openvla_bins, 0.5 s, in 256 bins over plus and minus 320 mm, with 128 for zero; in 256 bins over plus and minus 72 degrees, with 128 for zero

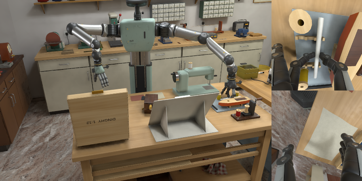R -292 -66 1922, 5 91 41, 66 28 -70, 126, tips 0 -75 145, 23 74 147, 0 74 147, -23 74 147. L 758 57 1878, 6 95 30, 21 28 -94, 6, tips 0 15 145, 23 -94 137, 0 -10 146, -23 -94 136. Base. Camera 1675, -4 -91 -41

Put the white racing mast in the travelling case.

128 128 128 128 128 128 255 128 128 128 128 128 128 128 128 128 128 128 128 128 115 122 128 128 128 0 128 128 128 128 132 130 128 128 128 128 130 129 128 128 128
